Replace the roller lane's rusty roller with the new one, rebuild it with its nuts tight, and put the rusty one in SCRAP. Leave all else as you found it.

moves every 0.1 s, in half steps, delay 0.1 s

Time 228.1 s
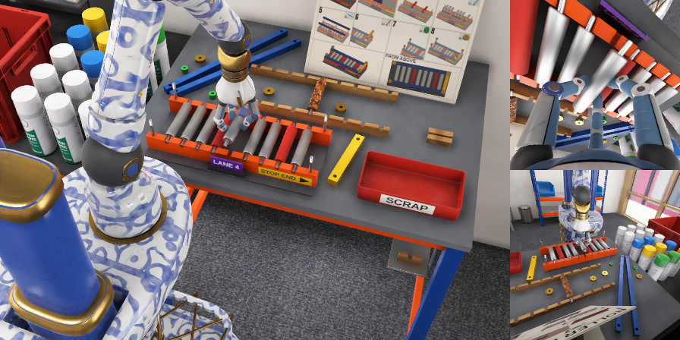C548 R486746504500600500404500530030t500483647i518519648m480517648e455621461

R508532497
R502522499
R500514500
R500512500
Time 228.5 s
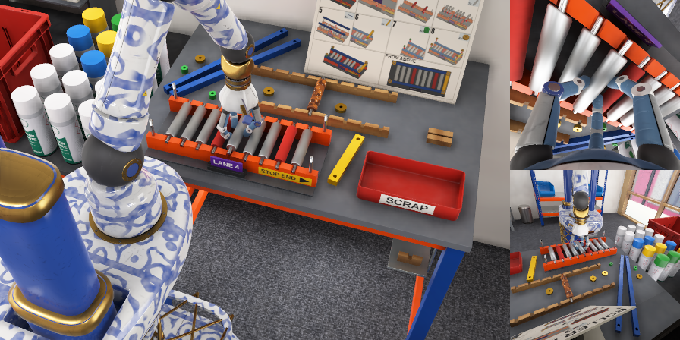C548 R488752504500600500404500526030t500483647i518519648m480517648e459624465

R500506500
hold
hold
R500500500t500503500i500496500m501496500
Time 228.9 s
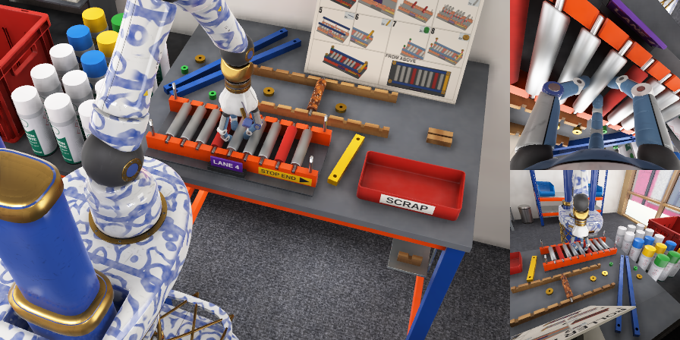C548 R488753504500600500404500526030t500483647i518519648m480517648e460625466

Rt500499500i499500500m501500500
Ri501500500m499500500
Rt500499499i502500500m498500500
Rt500498500i503500500m497501500
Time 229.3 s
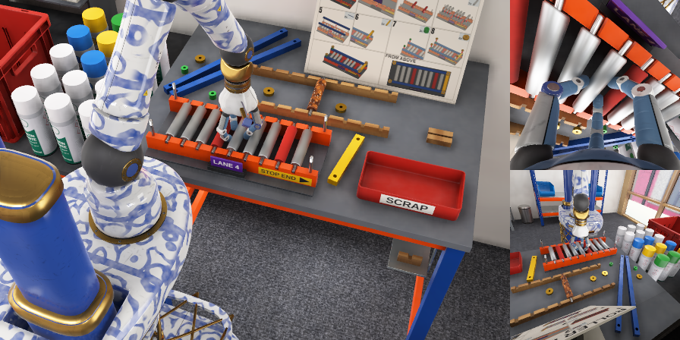C548 R487753504500600500404500526032t500482648i518520648m480518648e460625466

Rt500497500i504501500m496501500
Rt500488499i509501499m491502499
Rt500487499i509500499m490501499
Rt500486500i509499499m490500499
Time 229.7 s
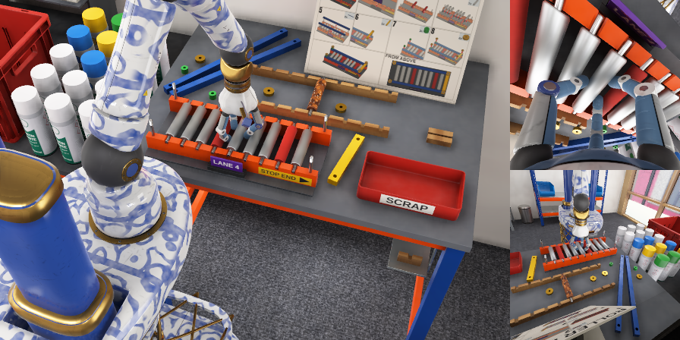C548 R487753504500600500404500526035t500481646i520520647m479518647e459624466

Rt500486502i507497499m491499500
R500498500t500485504i506496500
R494490502t500485504i501497500
R491482501t500485505i497498501m498501501
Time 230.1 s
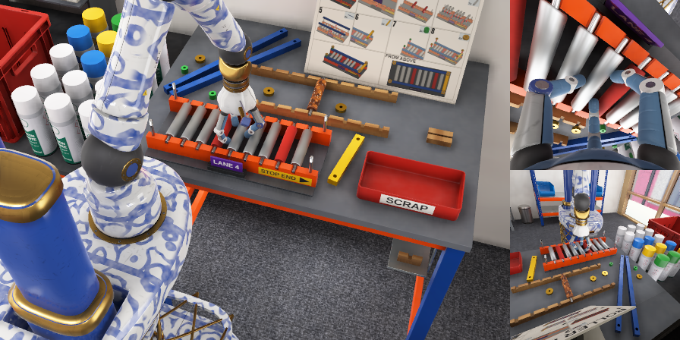C548 R486753504500600500404500526048t500474644i531516646m468515646e459624466

R496478501i495499501m500502501
R500482500i495499500m501502501
R500492500t500497501m505500500
Rt500501500i498499500m506498500
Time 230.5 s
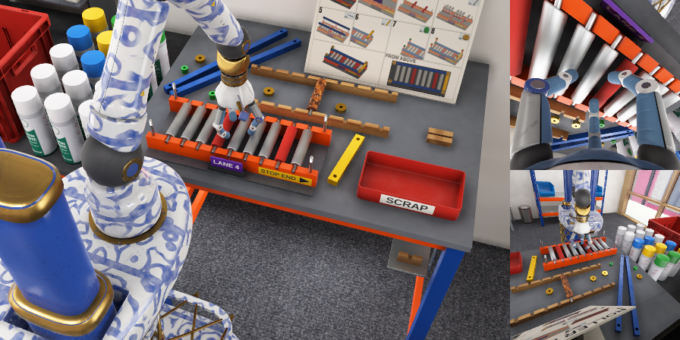C548 R486749504500600500404500526053t500462648i526515647m468517647e457622463

Rt500503500m506497500
Rt500507499m504498500
Rt500508499
Rt500506499
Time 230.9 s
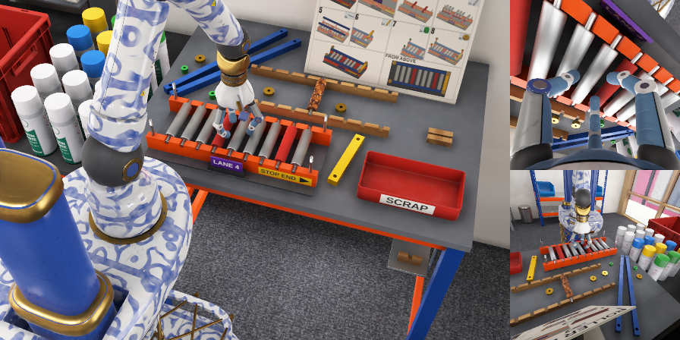C548 R485749504500600500404500526044t500467648i525514647m475514647e457622463

R501492502t500497499i505503500m495503500
R501480504i506503500
R501472519500502500500t500495500
R501476540500508500500t500498500
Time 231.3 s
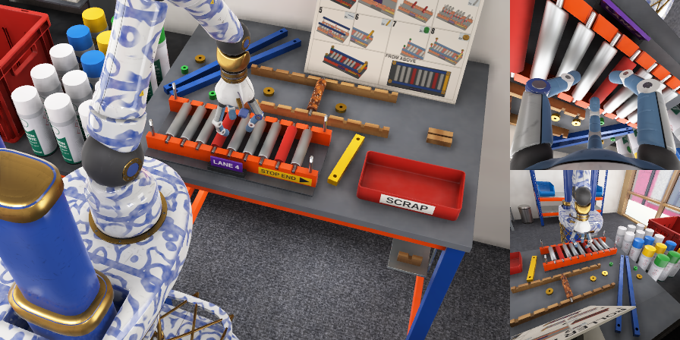C548 R486747505500600500404500526049t500467647i528516647m472516647e456622462

R500486565500516500500
R500492589500522500500
R500496607500526500500
R500500614500528500500
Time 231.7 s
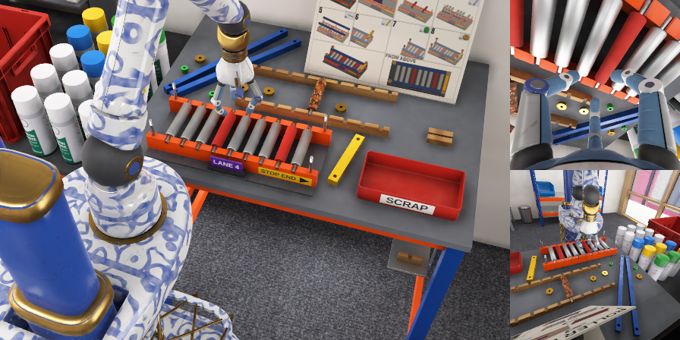C548 R485743521500600500408500539054t500465647i530517647m470517647e455624468

R499504616502528499500e497546574
R500506618502528499500
R499506616502528499500
R501508615502528499500
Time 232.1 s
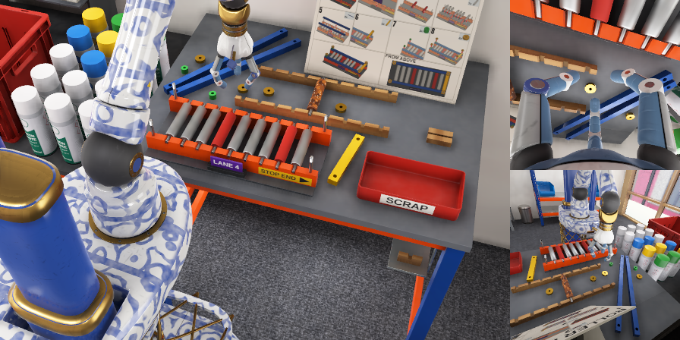C548 R485744546500600499418500557054t500465647i530517647m470517647e456634483

R501512613502528499500
R500516611502528499500
R500520597503524498500
R502522574504518499500
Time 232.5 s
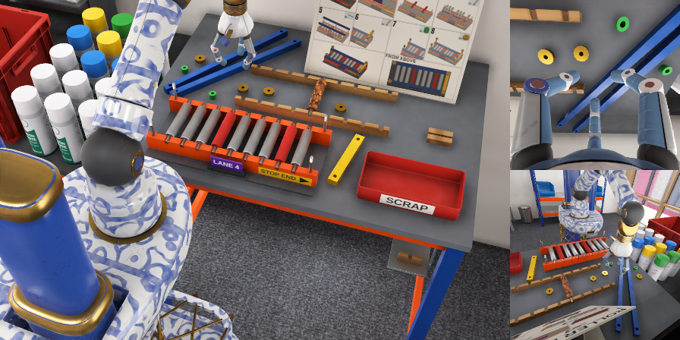C548 R484746569500600498431501572054t500465647i530517647m470517647e456651499

R503522551503514501500
R502520528
R501514512
hold
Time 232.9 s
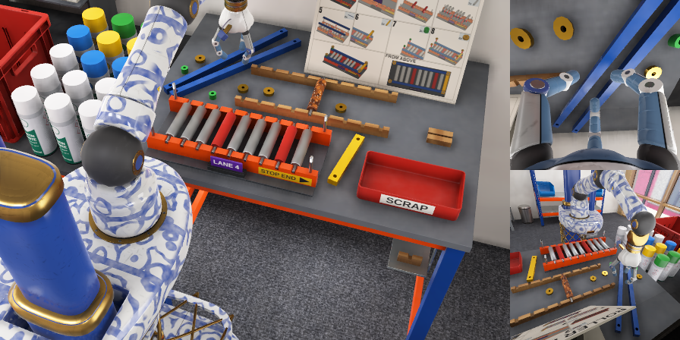C548 R484751579499600499437501578054t500465647i530517647m470517647e456665506

hold
R500498500502500499500
R500500500
hold
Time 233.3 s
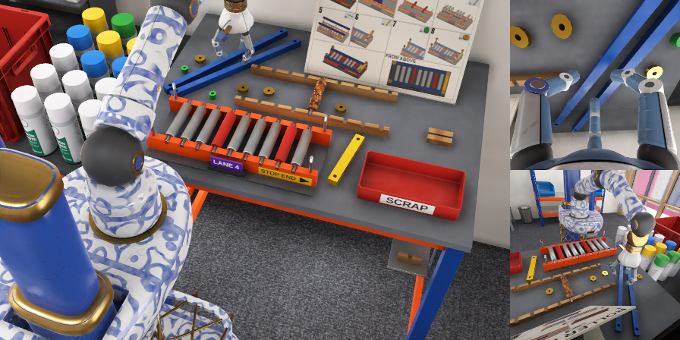C548 R484751579500600500437500578054t500465647i530517647m470517647e456665506

hold
hold
R500520500500506500500
R501538502500512500500
R499542503500512500500
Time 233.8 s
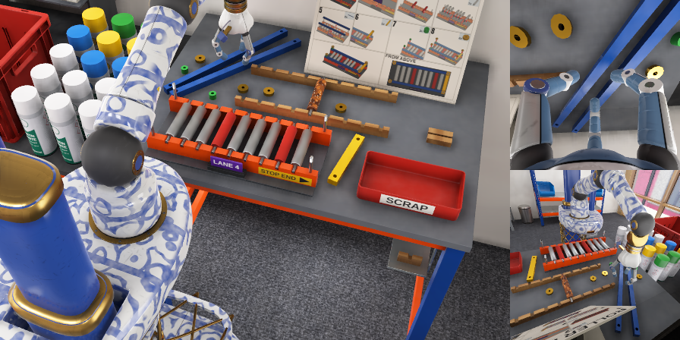C548 R484753579500600500438500579054t500465647i530517647m470517647e456666506

R498534501500508500500
R499526498
R500518500
hold
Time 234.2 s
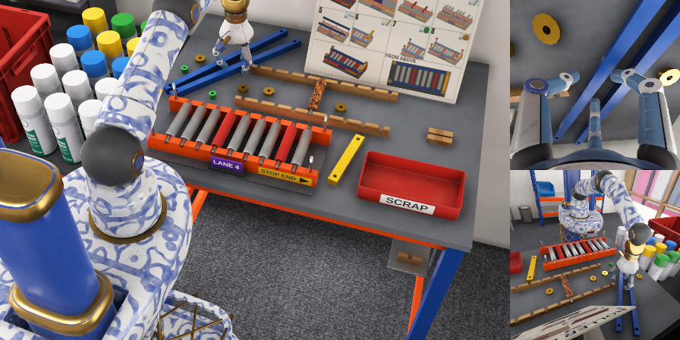C548 R484760579500600500443500582054t500465647i530517647m470517647e456670508

R500502500
hold
hold
Rt500511500i491495500m509495500
Rt500523500i488493500m512493500
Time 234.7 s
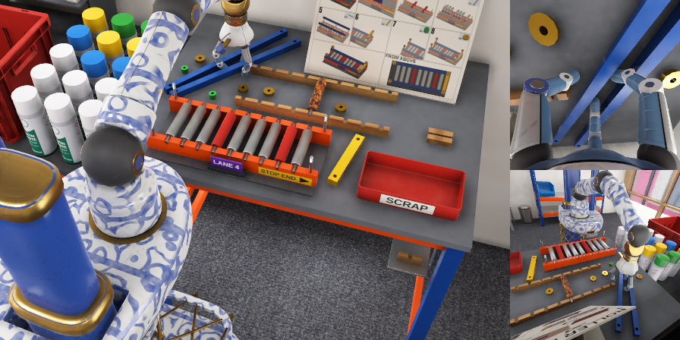C548 R484762579500600500443500582054t500465647i530517647m470517647e457671508

Rt500524499
Rt500519497i492496499m507496499
Rt500522494i493495499m507496499
Rt500530488i490491497m509492497
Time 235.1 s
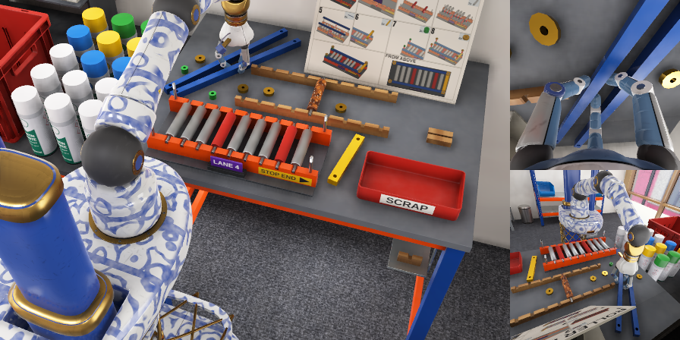C548 R484761579500600500443500582028t500484648i521514648m479514648e457671508

Rt500532484i488486495m511487495
Rt500536476i487479491m512479492
Rt500536470i486472487m513472488
Rt500536466i486467486m514467486
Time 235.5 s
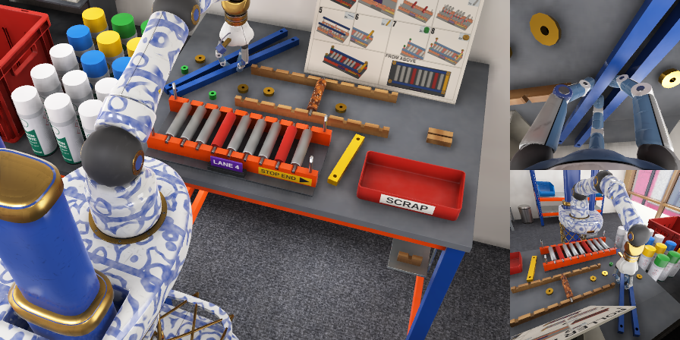C548 R484761579500600500443500582026t500492649i520519649m480519648e457671508

hold
hold
R501476497
R501450497
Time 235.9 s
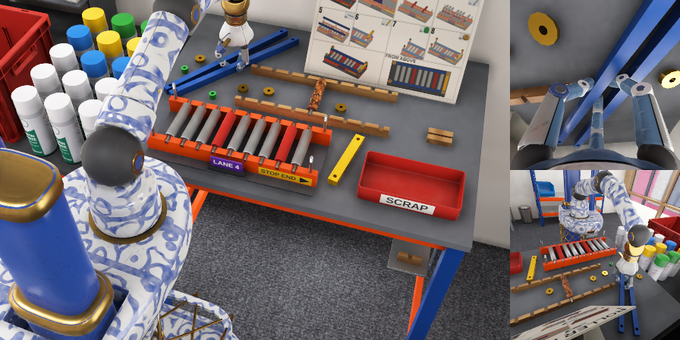C548 R484761579500600500443500582025t500491646i520517648m480518648e457671508

R498422494
R495408489
R492412481
R491422472
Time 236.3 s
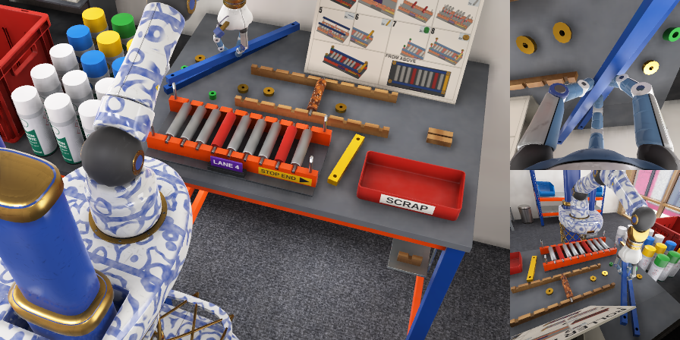C548 R484745578500600500443500582025t500491646i520517648m480518648e456662505

R486434461
R483446454
R479460444
R478472435
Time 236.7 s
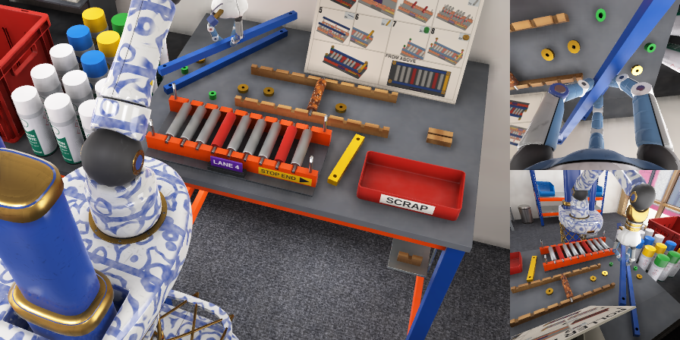C548 R481732569500600501443500582025t500491646i520517648m480518648e453648497

R472482420e470434445
R468488406498502501500
R469490398498510501500
R475490391498520501500
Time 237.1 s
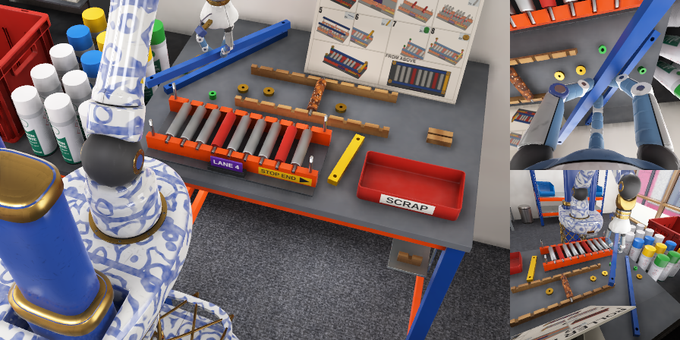C548 R476729554500600501444499583025t500491646i520517648m480518648e447633485

R483490393497532499500
R490490393497542499500
R499490392498546501500
R508490393498546501500
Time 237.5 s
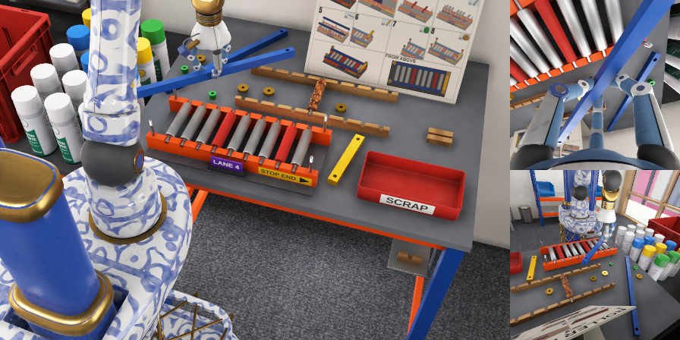C548 R472728528500600501467499594025t500491646i520518648m480518648e442621468

R518490394497546499500
R522492396497546499500
R527494397498546501500
R528494399498544501500
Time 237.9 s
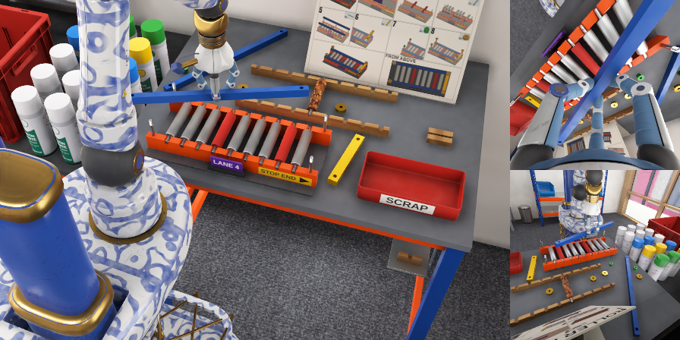C548 R476726506500600501499499600025t500491646i520518648m480518648e440615453

R527500407497540499500
R522508422497536499500
R517520450498524501500
R509528474498512501500
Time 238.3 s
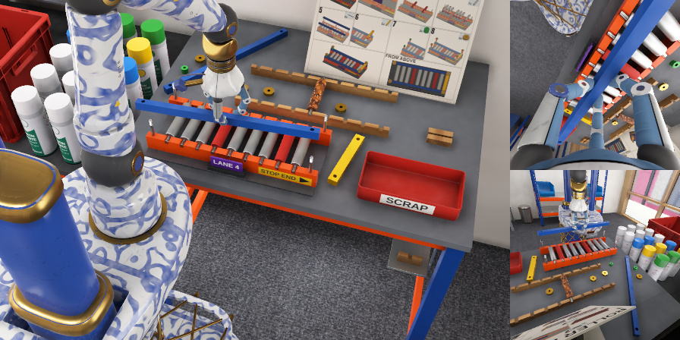C548 R480727489500600501524499597025t500491646i520518648m480518648e439613441

R504524492
R501518497
R502514499
R500512500
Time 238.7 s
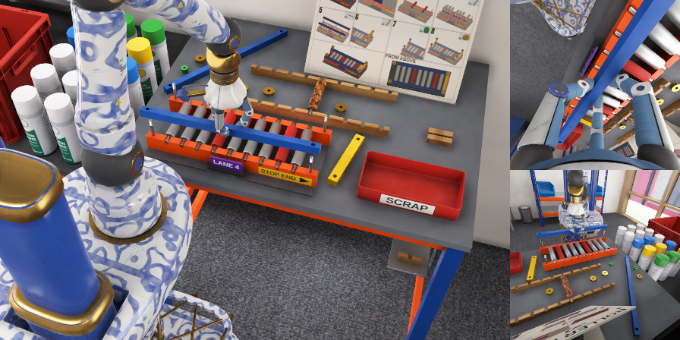C548 R482732486500600500529500596025t500491646i520518648m480518648e440613443

R500506500
hold
hold
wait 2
R498502501509502496500
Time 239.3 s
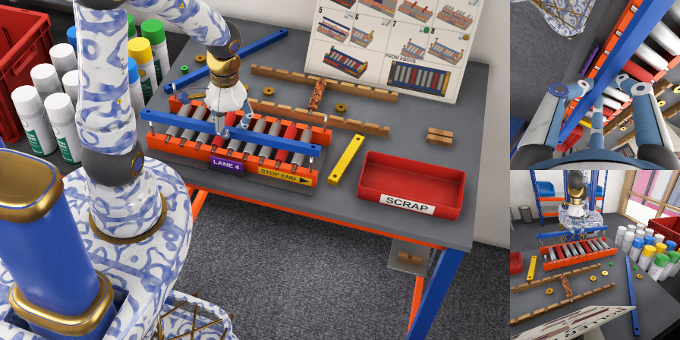C548 R482734486500600500529500596025t500491646i520518648m480518648e441614445

R497506502515502494500
R497504499512502497500
hold
hold
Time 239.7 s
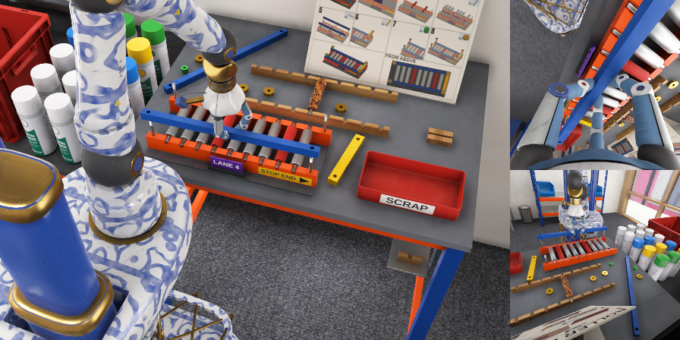C548 R481735486502600508531492595025t500491646i520518648m480518648e440613442

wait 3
R500498500
hold
hold
R500500500502500499500
R500506500
R500510500502500499500
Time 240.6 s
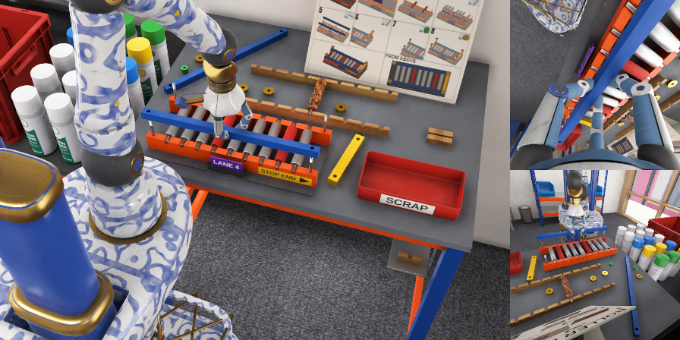C548 R481735486503600508531491595025t500491646i520518648m480518648e440613442

R500510500
R500510500
R500510500
R500510500
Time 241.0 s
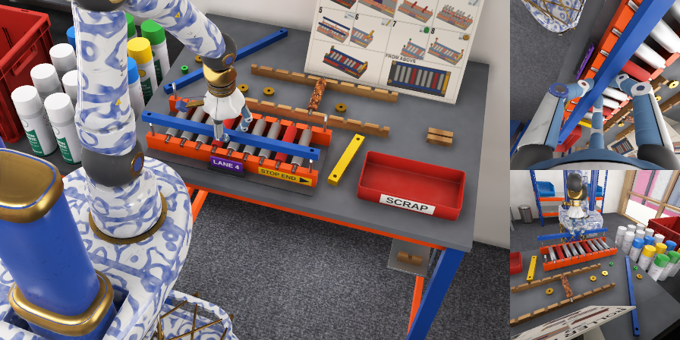C548 R481737487503600509531490595025t500491646i520518648m480518648e441614444

hold
R500500500
hold
hold
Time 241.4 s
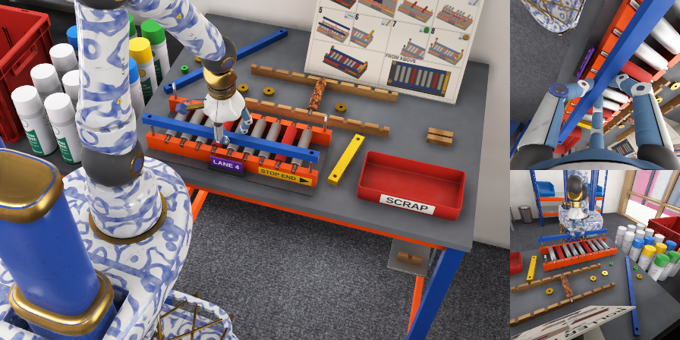C548 R481739487503600509531490595025t500491646i520518648m480518648e441614445

R501506502
R502510503
R500510500
R498504494
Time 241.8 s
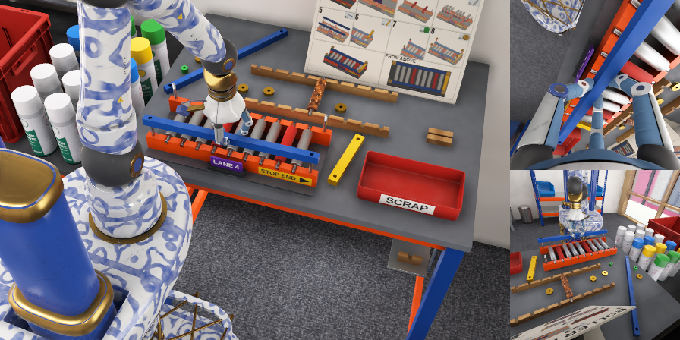C548 R482740487503600509531491595025t500491646i520517648m480518648e442614447

R497500495
R496500498
R498500504
R500500507
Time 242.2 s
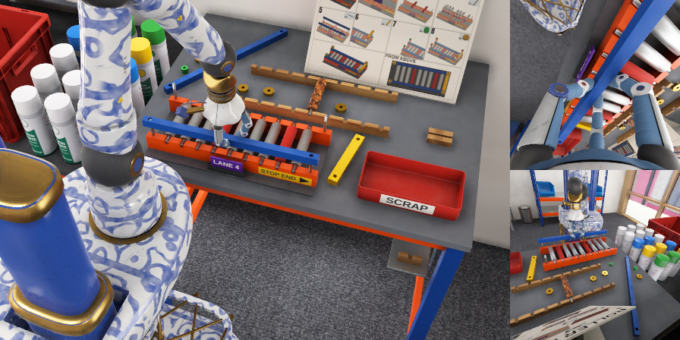C548 R481741486503600509531490595025t500491646i520517648m480518648e442614447

R502500506
R504500502
R502502496
R500502493
